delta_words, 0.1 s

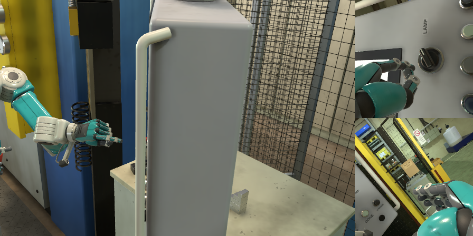R -366 447 724, 99 -7 13, 13 -4 -99, 63, tips 10 -8 81, 14 69 82, 3 70 83, -8 70 80, -19 69 68. L -123 418 763, 90 38 21, -43 67 61, 0, tips 22 -52 62, 19 -72 80, 4 -27 42, -6 -25 39, -14 -25 36. Camera 1746, 2 42 91, 100 -5 0

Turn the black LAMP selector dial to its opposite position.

R away 1 tipaway 0 L right 1 up 1 near 4 tipaway 1 cw 1t500500500m500500501r500500500l500500500
